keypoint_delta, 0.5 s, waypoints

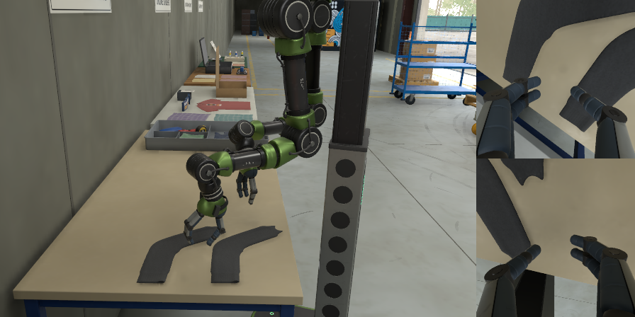R 44 640 1443, -1 100 1, -39 -1 92, 45, tips 0 -32 146, 12 31 147, -12 31 146. L -103 654 1150, -32 95 -7, 88 32 36, 46, tips 0 32 146, 12 -31 146, -12 -31 147. Base. Camera 1556, 1 32 95, 100 -2 0

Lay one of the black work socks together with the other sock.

R558549403516500501486501494t500500500i500499500m500500500 L547528444562495492556529539t500500500i500500500m500500500 B500500500
